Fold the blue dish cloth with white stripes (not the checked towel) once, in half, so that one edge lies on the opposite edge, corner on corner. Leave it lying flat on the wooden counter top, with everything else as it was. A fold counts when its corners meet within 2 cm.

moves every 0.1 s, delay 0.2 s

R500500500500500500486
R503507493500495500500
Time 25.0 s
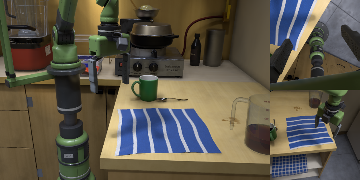C520 R479562427500600500427500432104

R507517483500488500476
R509524476500483500500
R509525476500481500466
R508524479500480500500
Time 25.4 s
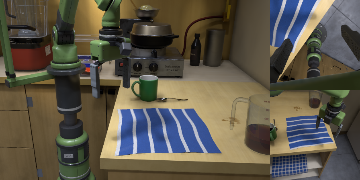C520 R481565423500600500434500425104

R507523482500480500460
R506522483500480500469
R506522484499481500473
R506523485499481500500
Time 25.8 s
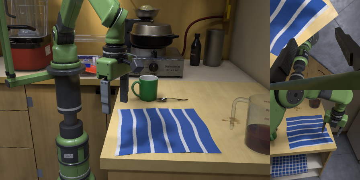C520 R484575415500600501455500410071

R505525485500481500489
R505526485500481500500
R505528486500480500486
R505529488500482499500
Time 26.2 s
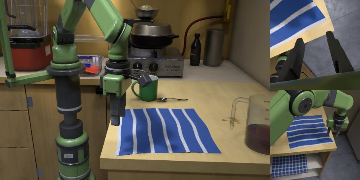C520 R486584409499600500480500402040

R504531489500483499500
R503524491499489500500
R502513495499494500500
hold
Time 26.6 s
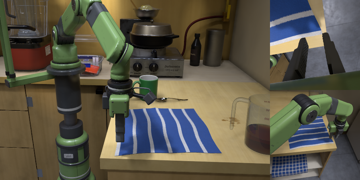C520 R487595404500600500503500400030

hold
R500501500
R499509501
R499518501500501500500
R499521501
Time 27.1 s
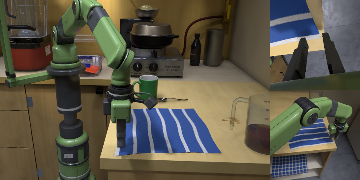C520 R488597404500600500506500400030

R499518501500501500500
R499515501
R500511500500500500494
R500507501
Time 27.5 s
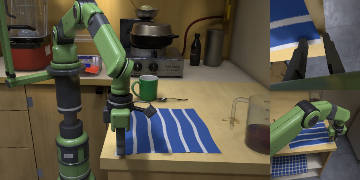C520 R487604404500600500505500400030

R500505503500500500488
R500504504
R500504504500500500494
R500504505
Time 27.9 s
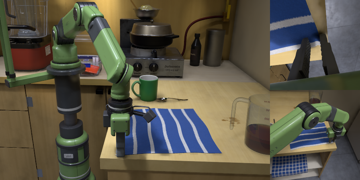C520 R487606404500600500505500400018

R499503504500500500496
R499504505
R500503504500500500495
R500504505
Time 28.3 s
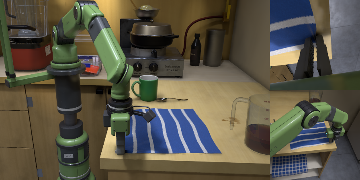C520 R487607406500600500505500400005

R500504505
hold
R499504503
hold
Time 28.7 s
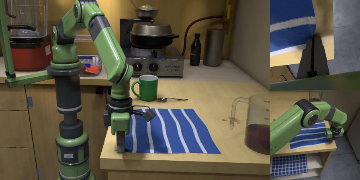C520 R487607407500600500505500400002

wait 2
R500494505
R501483508
R502470512
R503463518499500500500
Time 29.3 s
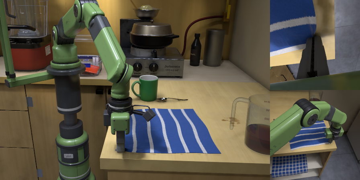C520 R487607408500600500505500400002

R504462527498500500500
R505465535498500500500
R504472542498500500500
R504477546497499500500
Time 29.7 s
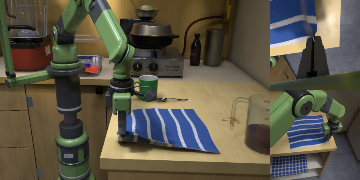C520 R488594414500600498505498400002

R502483548497499500500
R499487549497499500500
R495493551497500500500
R493499551497500500500
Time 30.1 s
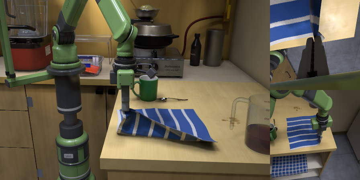C520 R490585431500600494506494400002

R490506549497500500500
R488512548498499500500
R487519544498499500500
R488524539498500500500
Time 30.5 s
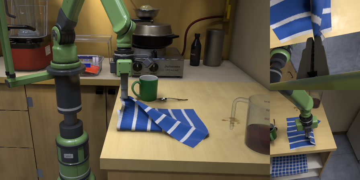C520 R488583450501599490506490401002

R490525532498500500500
R492522525
R495514515
hold
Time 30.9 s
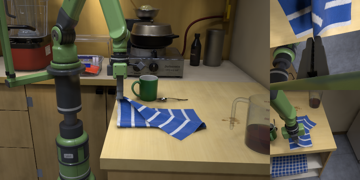C520 R483592466501599487507486401002

hold
R500500500
hold
hold
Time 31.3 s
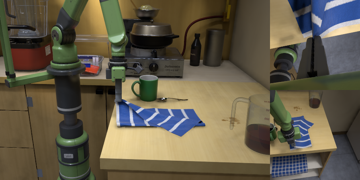C520 R482595470501599487507487401002

R499508502
R498515504
R497519505
R498516504
R499513502499499500500
